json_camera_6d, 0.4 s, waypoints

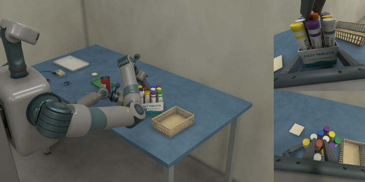R 56 -27 1874, 45 46 76, 74 29 -61, 28. L 42 86 1934, 94 28 19, 3 47 -88, 109. Camera 1035, -4 -88 -48
{"right": {"position": [0.056, -0.027, 1.874], "rotation": [0.506, -0.838, 0.206, 0.735, 0.294, -0.610], "gripper": 0.028}, "left": {"position": [0.042, 0.086, 1.934], "rotation": [0.338, -0.834, -0.435, 0.032, 0.472, -0.881], "gripper": 0.109}}

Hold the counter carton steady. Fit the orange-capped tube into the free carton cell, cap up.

{"right": {"position": [0.057, -0.017, 1.880], "rotation": [0.506, -0.838, 0.206, 0.735, 0.294, -0.611], "gripper": 0.018}, "left": {"position": [0.042, 0.086, 1.934], "rotation": [0.338, -0.835, -0.434, 0.033, 0.472, -0.881], "gripper": 0.105}}
